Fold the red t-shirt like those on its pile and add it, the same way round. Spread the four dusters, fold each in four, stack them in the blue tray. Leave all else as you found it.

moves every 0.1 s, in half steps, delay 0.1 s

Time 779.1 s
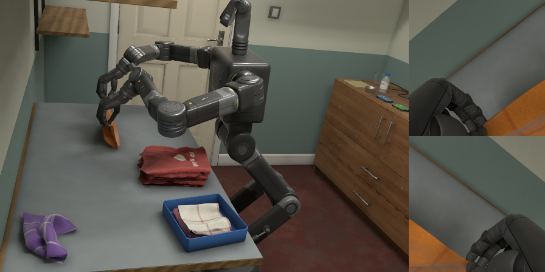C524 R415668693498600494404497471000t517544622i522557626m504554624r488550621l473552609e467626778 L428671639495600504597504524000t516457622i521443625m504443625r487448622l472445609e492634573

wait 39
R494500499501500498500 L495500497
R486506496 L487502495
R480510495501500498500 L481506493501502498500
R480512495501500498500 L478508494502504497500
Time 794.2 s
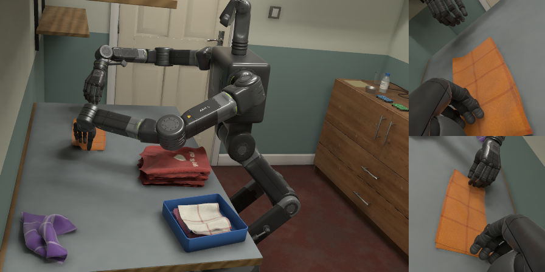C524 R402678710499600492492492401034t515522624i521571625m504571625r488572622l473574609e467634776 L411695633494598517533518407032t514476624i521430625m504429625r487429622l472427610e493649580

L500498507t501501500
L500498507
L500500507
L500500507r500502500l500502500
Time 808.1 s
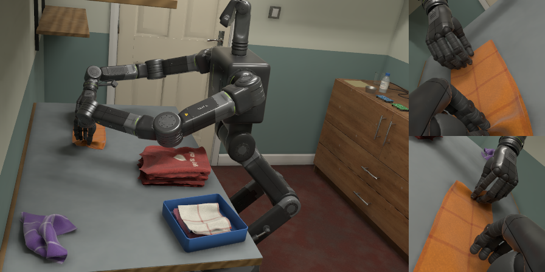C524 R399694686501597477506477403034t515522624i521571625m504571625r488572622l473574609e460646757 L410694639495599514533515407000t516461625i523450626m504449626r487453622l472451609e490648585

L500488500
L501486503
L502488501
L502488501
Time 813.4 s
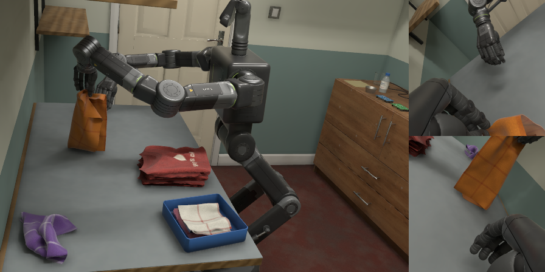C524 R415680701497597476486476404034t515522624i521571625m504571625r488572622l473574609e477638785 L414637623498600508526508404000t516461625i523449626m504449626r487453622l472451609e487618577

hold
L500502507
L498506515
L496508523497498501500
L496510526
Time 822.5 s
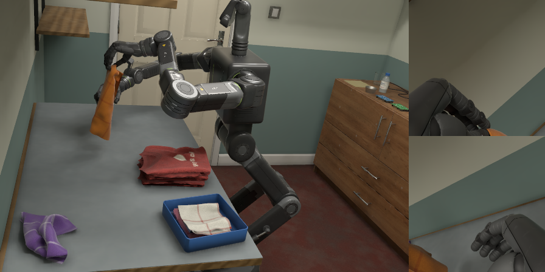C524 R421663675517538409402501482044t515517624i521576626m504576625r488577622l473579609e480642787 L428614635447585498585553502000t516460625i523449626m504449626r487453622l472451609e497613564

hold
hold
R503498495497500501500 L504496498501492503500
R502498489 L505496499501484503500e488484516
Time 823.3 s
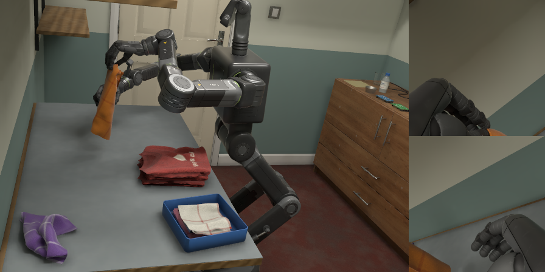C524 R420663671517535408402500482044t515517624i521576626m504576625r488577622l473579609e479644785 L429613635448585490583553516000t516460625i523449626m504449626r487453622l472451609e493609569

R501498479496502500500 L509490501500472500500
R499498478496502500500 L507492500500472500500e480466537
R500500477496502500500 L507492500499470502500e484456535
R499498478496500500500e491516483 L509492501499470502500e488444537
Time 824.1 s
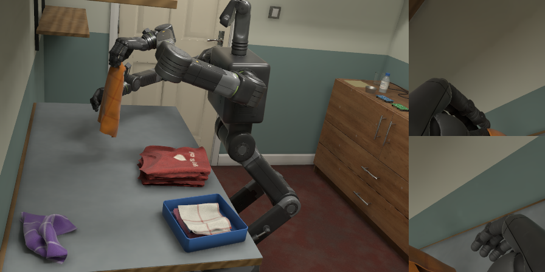C524 R419663663516528405401500484044t515517624i521576626m504576625r488577622l473579609e477652778 L432610634456584469569554549000t516460625i523449626m504449626r487453622l472451609e490585585

R500498477496502500500 L507492500501468498500e518418557
R499498478496502500500 L507490500500470500500e518430557
R499498478496500500500 L507490500500472500500e515444553
R501500479496500500500 L507490500500474500500e513454552
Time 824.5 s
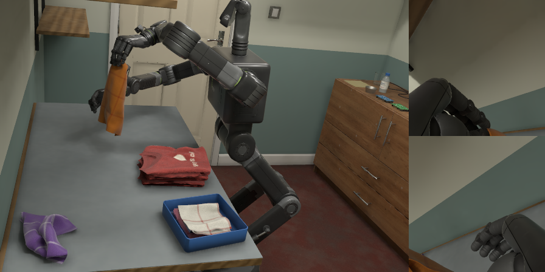C524 R418663658515524404401500484044t515517624i521576626m504576625r488577622l473579609e476656774 L433609634464584460557554562000t516460625i524449626m504449626r487453622l472451609e493571596

R500498481496500500500 L507490500500474500500e513462549
R501500482497502498500 L507492500500476500500e510470546
R500498484496502500500 L505494499500480500500e511474541
R501498487 L505494499500484500500e507480535
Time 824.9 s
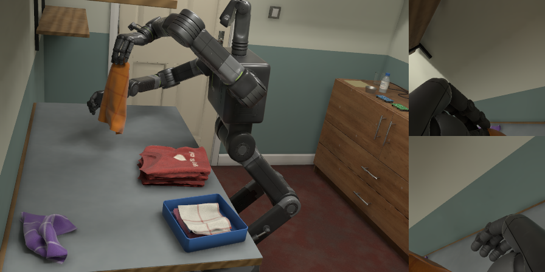C524 R418663655515522404401500485044t515517624i521576626m504576625r488577622l473579609e476659771 L434608634470584455547554570000t516459625i524449626m504449626r487453622l472451609e495566603

R501498491 L504496498500490500500
hold
R502498497500500500500
hold
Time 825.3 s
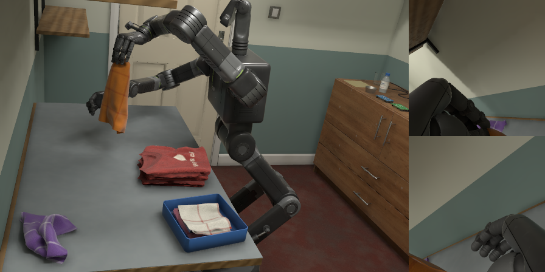C524 R418663654515521403401500485044t515517624i521576626m504576625r488577622l473579609e476660770 L434608634473584453542554573000t516459625i524449626m504449626r487453622l472451609e496563608

hold
R503498499
hold
hold
R503498499
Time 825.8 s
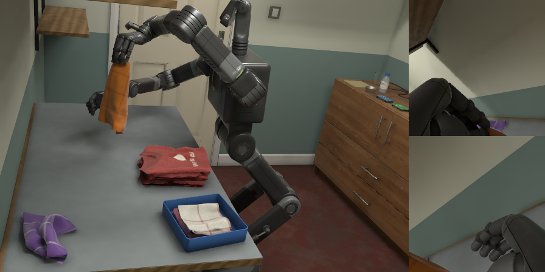C524 R418663654515521403401500485044t515517624i521576626m504576625r488577622l473579609e476660770 L434608634473584453542554573000t516459625i524449626m504449626r487453622l472451609e496563608

hold
hold
hold
hold
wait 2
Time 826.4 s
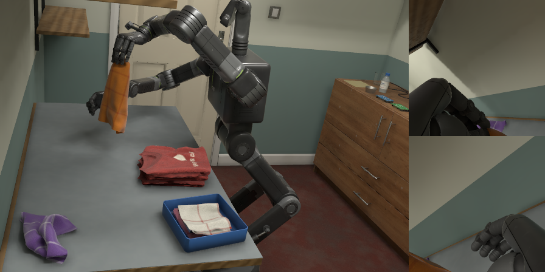C524 R418663654515521403401500485044t515517624i521576626m504576625r488577622l473579609e476660770 L434608634473584454542554573000t516459625i524449626m504449626r487453622l472451609e496563608

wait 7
R502498497t500501500i500499500m500499500r500499500l500499500
R508498486500502500500
R513500475500504500500t500503500i500498500m500498500r500497500l500497500
R515500463500506500500t500505500i500498500m500499500l500498500
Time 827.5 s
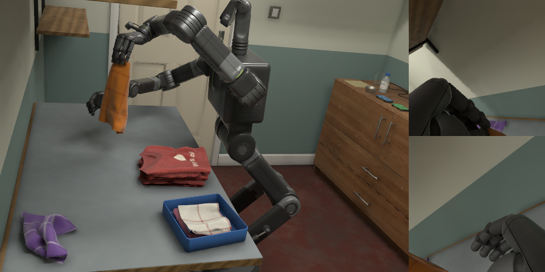C524 R418663653514521403401500486043t515518624i521575626m504576625r488576622l472578609e476662769 L434608634473584454542554573000t516459625i524449626m504449626r487453622l472451609e496563608

R516500458500508500500t500502500i500498500m500498500l500498500
R512500456t500503500i500498500r500498500l500498500
R509500457t501509498i500494499m500497499r500497500l500497500
R506500459t500500499i500499500m500499500l500497500
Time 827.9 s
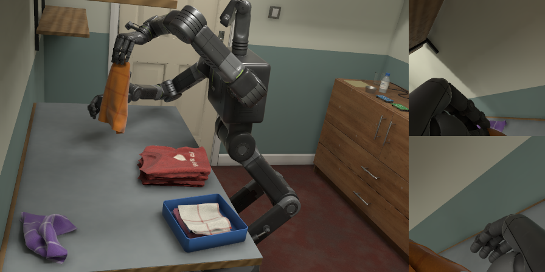C524 R420664644510521403401500490036t515522624i521573625m504573625r488573622l472575609e480673757 L434608634473584454542554573000t516459625i524449626m504449626r487453622l472451609e496563608

R504500465t500506499i500496499m500498500
R503500479t499497501i500501500
Rt500501500i500498500m500499500
Rt501507499i500495500m500498500
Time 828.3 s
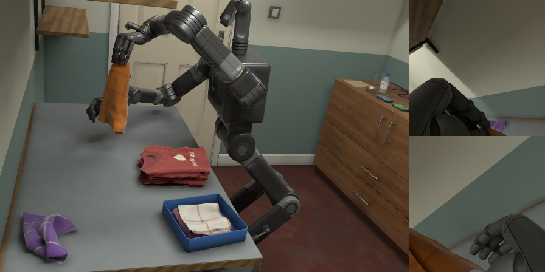C524 R420664639510521403401500490029t515526623i521569625m504571625r488571622l472573609e479675753 L434608634473584454542554573000t516459625i524449626m504449626r487453622l472451609e496563608

Rt500498500i500501500m500499500
Rt500497501
Rt499500501i500497500m500496500r500494500l500495500
Ri500497500
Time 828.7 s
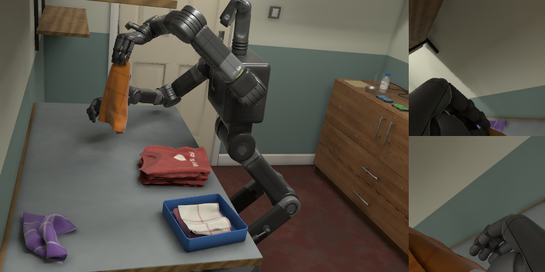C524 R420664639510521403401500490030t515525624i521570625m504570625r488571622l472573609e480675752 L434608634473584454542554573000t516459625i524449626m504449626r487453622l472451609e496563608

Ri500496500m500496500r500494500l500495500
Rt500504500i500496500m500496500r500494500l500495500
Rm500496500r500494500l500495500
Rt500503500i500496500m500496500r500494500l500495500
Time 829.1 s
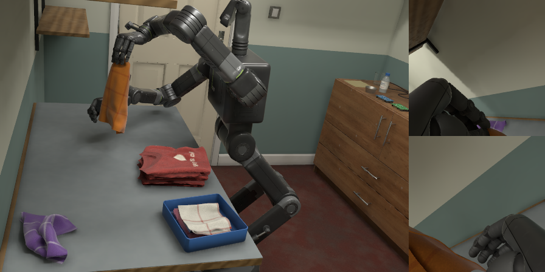C524 R421664639510520403401500490021t515529624i521565625m504565625r488564622l472567609e480675752 L434608634473584454542554573000t516459625i524449626m504449626r487453622l472451609e496563608

Rt500504500i500496500m500495500r500494500l500495500
Rt500504500i500496500m500496500r500494500l500495500
Rt500504500i500496500m500495500r500494500l500495500
Rt500504500i500496500m500495500r500495500l501495500
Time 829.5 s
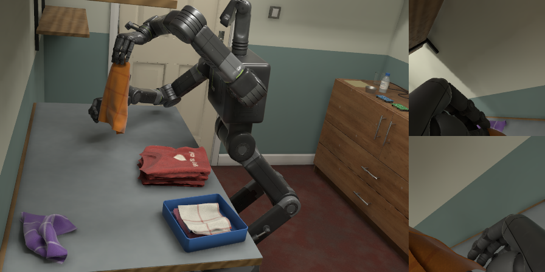C524 R421664639510520403401500490010t515534624i521559625m504559625r488555622l472559609e480675752 L434608634473584454542554573000t516459625i524449626m504449626r487453622l472451609e496563608

Rt500504500i500496500m500495500l501495500
Rt500504500i500496500m500495500r500495499l500495500
Rt500504500i500496500m500495500r500495499l500495500
Rt500504500i500495500m500495500l500495500
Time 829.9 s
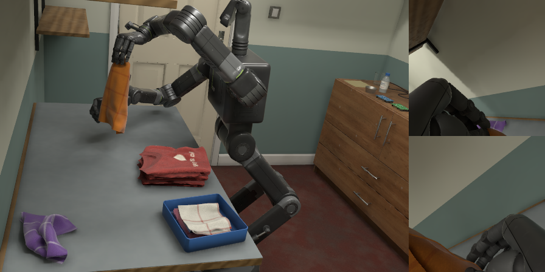C524 R421664639510521403401500490000t515539624i521554625m504553625r488550622l472553609e480675752 L434608634473584454542554573000t516459625i524449626m504449626r487453622l472451609e496563608

Rt500505500i500495500m500495500
Rt500506500i500494499m500495500
Rt500508499i500494498
Rt500509497m500497498
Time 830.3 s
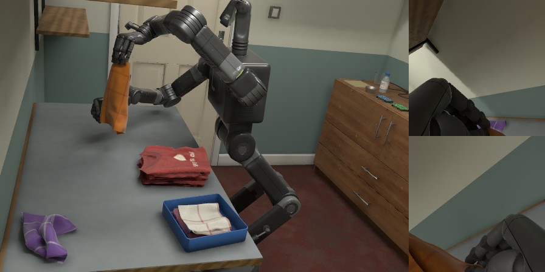C524 R421664639510521403401500490000t515539626i522552626m504550627r488547621l472549609e480675752 L434608634473584454542554573000t516459625i524449626m504449626r487453622l472451609e496563608

Rt501517494i499490497m501494497
Rt502524490i498486494m501492495
Rt503525490
hold
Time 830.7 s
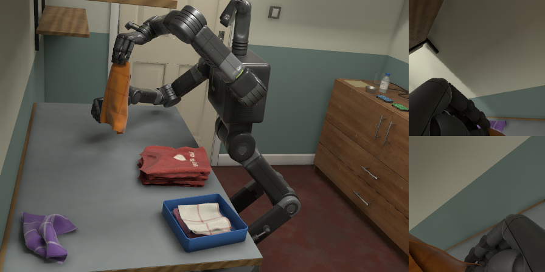C524 R421664639510521403401500490000t515540625i522551626m504550626r488547621l472549609e480675752 L434608634473584454542554573000t516459625i524449626m504449626r487453622l472451609e496563608

hold
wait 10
R497490510507498504500 L502498497502506501500e510492494
R491484523512498507500 L503498495503514499500e520484486
R488478532517496510500 L502498492502520497500e527478479
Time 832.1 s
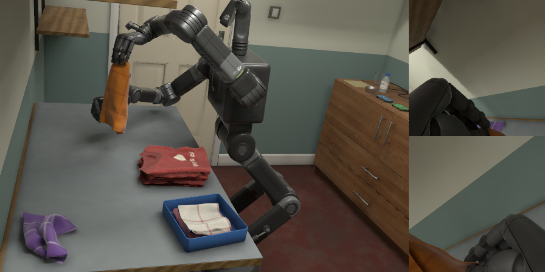C524 R419663641510525404401498489000t515541625i522551626m503549626r488547621l472549609e477672755 L434608634471585456546553571000t516459625i524449626m504449626r487453622l472451609e498562606

R487476534519494511500 L502498492502524497500e523482472
R485470537521494512500 L501502491504526498500
R484470539522494513500 L499502490504528498500
R485466537524494514500 L500504488504530498500
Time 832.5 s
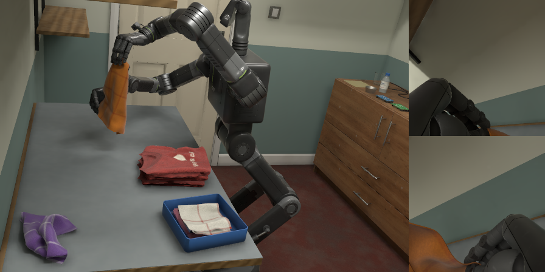C524 R417660648511537408401493485000t515541625i523551626m503549626r488547621l472549609e473664761 L434608633466586462557551564000t516459625i524449626m504449626r487453622l472451609e501559602

R485464537526492515500 L500504488504530498500
R489460535526492515500 L500506488504532498500
R487456534528492516500e480432526 L498506487504534498500
R490456529527494518500e483438518 L499506486505532496500
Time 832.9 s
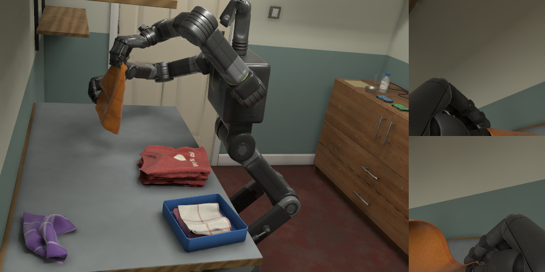C524 R413652657511556418404485477000t515541625i523551626m503549626r488547621l472549609e468648769 L432610631460588473573548549000t516459625i524449626m504449626r487453622l472451609e506561587

R490454524526494520500 L498508485505532496500e519528437
R493452524526496522500 L496510486505532496500
R494450522525496524500 L495512485506530494500
R495446520524498526500 L496510486506528494500
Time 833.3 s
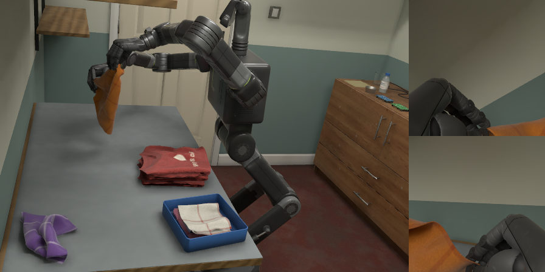C524 R411644662503571430408476471000t515542625i523551626m503549626r488547621l472549609e465638772 L431612629459590485584544533000t516459625i524449626m504449626r487453622l472451609e509567575

R496448519522498525500 L496514486506528494500
R497446517522498525500 L496516486508528495500
R496448514522498525500 L496516486508526495500
R498450511522498522500 L495518488506524494500
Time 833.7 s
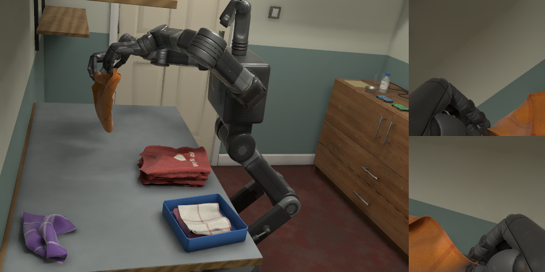C524 R409634667491581442413465465000t515542625i523551626m503549626r488547621l472549609e463631772 L430616627461592497590539518000t516459625i524449626m504449626r487453622l472451609e513574565

R499450509520498521500 L494518490505524496500
R500452507518498520500 L494516490505522496500e516522472
R501456505517498519500 L497514489505520496500
R502458504514498515500 L498514492505518496500
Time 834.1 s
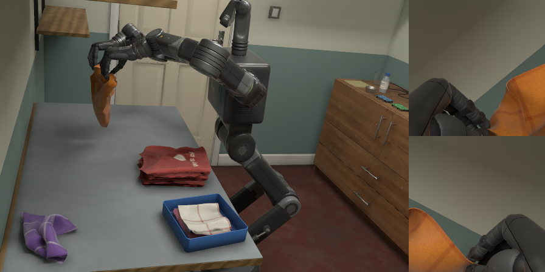C524 R408626669481586452418459459000t515542625i523551626m503549626r488547621l472549609e462626771 L428619625464593504593536506000t516459625i524449626m504449626r487453622l472451609e515578561

R503464502512498514500 L498514492505516496500
R502478501
L501500498500504500500
R502496501
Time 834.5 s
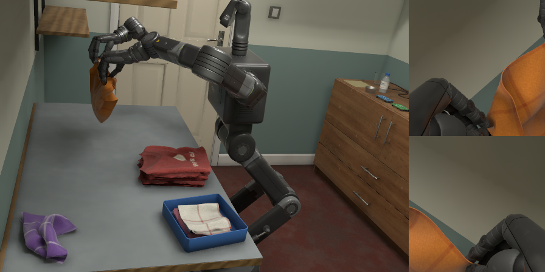C524 R408620669475587458422456455000t515542625i523551626m503549626r488547621l472549609e460622769 L428622624467594510594534499000t516459625i524449626m504449626r487453622l472451609e517581557

hold
hold
hold
hold
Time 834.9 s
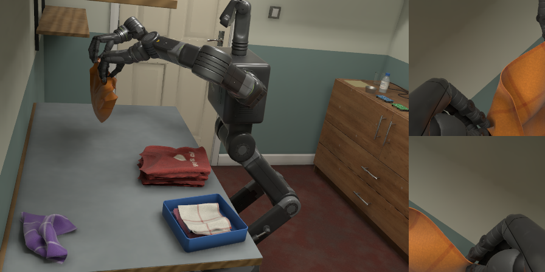C524 R408620669475587458422456455000t515542625i523551626m503549626r488547621l472549609e460622769 L428622624466594509594534498000t516459625i524449626m504449626r487453622l472451609e517581557

hold
R503498499502500501500
Lt502480491i496511495m500507496r500499500l500498500
Lt500493496i498501498m500498498r500491501l499495500
Lt500510499i498487500m500489499r499484501l499484501
